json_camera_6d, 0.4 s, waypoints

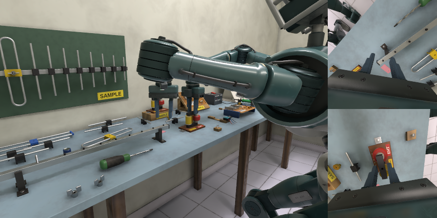R 142 10 931, 2 97 24, 65 17 -74, 28. L 0 24 764, 1 97 24, -98 -4 22, 43. Base. Camera 323, -2 -97 -24
{"right": {"position": [0.142, 0.010, 0.931], "rotation": [0.758, -0.175, 0.628, 0.652, 0.168, -0.739], "gripper": 0.028}, "left": {"position": [0.000, 0.024, 0.764], "rotation": [-0.221, 0.238, -0.946, -0.975, -0.041, 0.217], "gripper": 0.043}, "base": [0.000, 0.000, 0.000]}

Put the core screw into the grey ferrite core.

{"right": {"position": [0.142, -0.002, 0.928], "rotation": [0.764, -0.174, 0.622, 0.645, 0.170, -0.745], "gripper": 0.028}, "left": {"position": [0.000, 0.024, 0.764], "rotation": [-0.221, 0.238, -0.946, -0.975, -0.041, 0.217], "gripper": 0.043}, "base": [0.000, 0.000, 0.000]}
